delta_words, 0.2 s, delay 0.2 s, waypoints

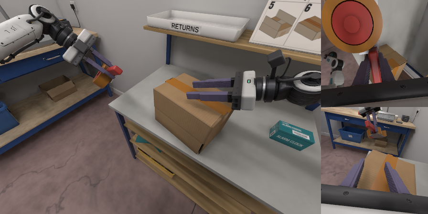R 113 259 334, -83 35 43, 46 0 89, 56. L -202 280 478, 66 75 4, 50 -48 72, 22. Base. Head 3 46. Camera 1295, 0 72 70, 100 0 0

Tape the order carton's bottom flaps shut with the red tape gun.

R right 0 L left 83 down 87 near 19 tipaway 11 cw 28 tipleft 25 close 21 B500500500 E501500
